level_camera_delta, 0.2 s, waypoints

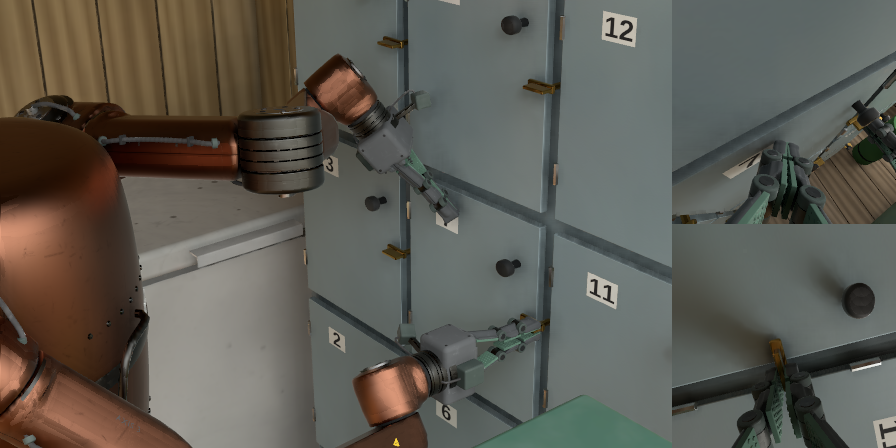R 253 825 1463, 82 0 58, 0 -100 1, 5. L 150 692 1627, 62 79 -1, -16 11 -98, 0. Camera 1844, -1 40 92, 100 4 0

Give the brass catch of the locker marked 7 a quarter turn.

R500500500498500499495 L499499500500500500501
